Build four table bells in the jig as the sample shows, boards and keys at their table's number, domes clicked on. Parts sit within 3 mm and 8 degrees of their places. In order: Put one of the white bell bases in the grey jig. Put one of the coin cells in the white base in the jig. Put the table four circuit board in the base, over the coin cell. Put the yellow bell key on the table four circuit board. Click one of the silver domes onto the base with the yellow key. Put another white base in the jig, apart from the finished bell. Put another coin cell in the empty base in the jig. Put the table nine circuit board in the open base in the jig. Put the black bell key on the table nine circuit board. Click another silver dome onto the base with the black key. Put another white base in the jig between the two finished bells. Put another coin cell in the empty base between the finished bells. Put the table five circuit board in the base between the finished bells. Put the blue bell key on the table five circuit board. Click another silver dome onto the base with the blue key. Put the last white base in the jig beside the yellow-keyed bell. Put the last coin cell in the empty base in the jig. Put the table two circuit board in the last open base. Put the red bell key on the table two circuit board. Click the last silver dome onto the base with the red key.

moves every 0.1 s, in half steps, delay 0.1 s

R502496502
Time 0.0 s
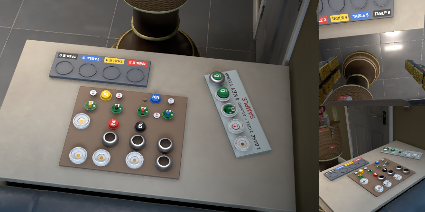C554 R436800596500600500402500518132e478665666

B502501500
B506502500
R500498500 B513504500
B519506500
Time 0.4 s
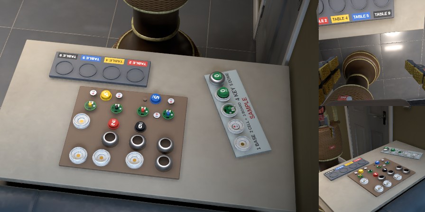C554 R436800594500600500402500518132e479665665

B525508500
B530510499
B535512499
B538513499
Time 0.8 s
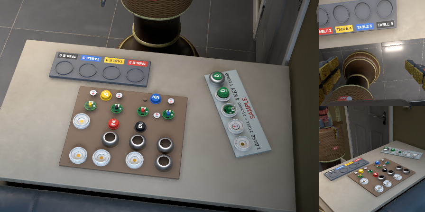C554 R437800582500600500402500518132e479665654

B540513500
B541514500
B542514500
B541513499
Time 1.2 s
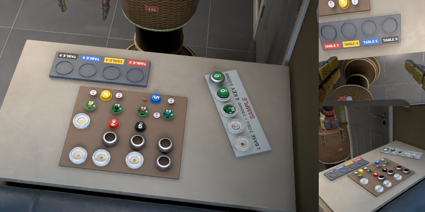C554 R440800565500600500402500518132e482665637

B539512499
B535512500
B531511500
B527509500
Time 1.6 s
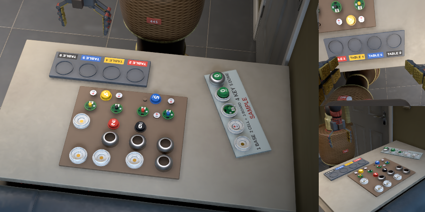C554 R442800548500600500402500519132e484665621

B522507500
B515505500
B508503500
hold
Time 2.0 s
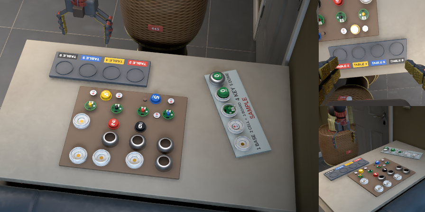C554 R443800540500600500402500519132e486665611

hold
hold
hold
hold
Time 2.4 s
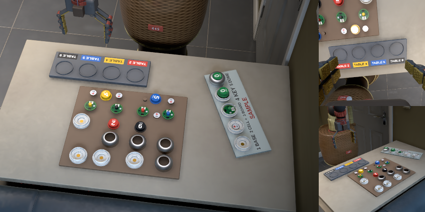C554 R443800540500600500402500519132e486665610

hold
hold
hold
R500504492500500500460
